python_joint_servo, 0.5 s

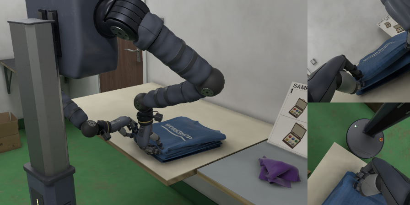R joints 47 29 -111 108 31 -72 -67, 310 -117 856, 66 -18 -73, -71 18 -69, 1, tips 16 35 124, 21 52 126, 3 50 125, -12 47 121, -28 49 109. L joints 7 31 -85 87 -84 -63 122, 359 68 859, 66 -17 -73, -71 19 -68, 4, tips 13 -33 125, 21 -52 126, 5 -53 126, -13 -49 122, -27 -49 109. Torso joints 903. Base. Camera -617 -960 1489, 69 65 -32, 68 -73 -2
right.servo_j([0.814, 0.511, -1.931, 1.889, 0.541, -1.258, -1.161])
right.gripper.move(0.001)
right.move_thumb(0.016, 0.035, 0.124)
right.move_index(0.021, 0.052, 0.126)
right.move_middle(0.003, 0.050, 0.125)
right.move_ring(-0.012, 0.047, 0.121)
right.move_little(-0.028, 0.049, 0.109)
left.servo_j([0.125, 0.550, -1.478, 1.526, -1.465, -1.098, 2.127])
left.gripper.move(0.004)
left.move_thumb(0.013, -0.033, 0.125)
left.move_index(0.021, -0.052, 0.126)
left.move_middle(0.005, -0.053, 0.126)
left.move_ring(-0.013, -0.049, 0.122)
left.move_little(-0.027, -0.049, 0.109)
torso.move(0.903)
base.move(0.000, 0.000, 0.000)

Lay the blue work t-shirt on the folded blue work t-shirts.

right.servo_j([0.813, 0.510, -1.930, 1.883, 0.543, -1.252, -1.164])
right.gripper.move(0.000)
right.move_thumb(0.017, 0.056, 0.117)
right.move_index(0.020, 0.039, 0.121)
right.move_middle(0.004, 0.046, 0.122)
left.servo_j([0.126, 0.547, -1.479, 1.515, -1.463, -1.093, 2.134])
left.gripper.move(0.000)
left.move_thumb(0.017, -0.056, 0.117)
left.move_index(0.020, -0.038, 0.121)
left.move_middle(0.005, -0.045, 0.122)
left.move_ring(-0.013, -0.048, 0.122)
